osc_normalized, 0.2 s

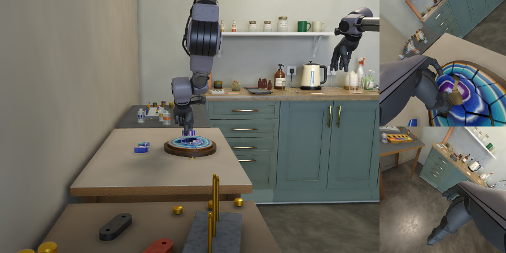R 344 -358 303, 0 0 -100, 100 0 0, 96, tips 15 -12 123, 26 105 124, 5 106 125, -16 106 122, -40 102 103. L 232 290 51, 0 1 -100, -99 12 0, 24, tips 15 -20 108, 23 -73 109, 5 -45 63, -12 -42 56, -28 -40 51. Base. Camera -1198 334 375, 98 -4 -20, -4 -100 0

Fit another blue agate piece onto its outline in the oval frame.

[0.000, 0.000, 0.000, 0.000, 0.000, 0.000, -1.00, 0.000, 0.000, 0.000, 0.000, 0.000, 0.000, 0.000, 0.000, 0.000, 0.000, 0.000, 0.000, 0.000, 0.000, 0.000, 0.070, -0.065, -0.028, -0.011, -0.004, -0.138, 0.82, 0.000, 0.000, 0.000, 0.000, 0.000, 0.000, 0.000, 0.000, 0.000, 0.000, 0.000, 0.000, 0.000, 0.000, 0.000, 0.000, 0.000, 0.000]
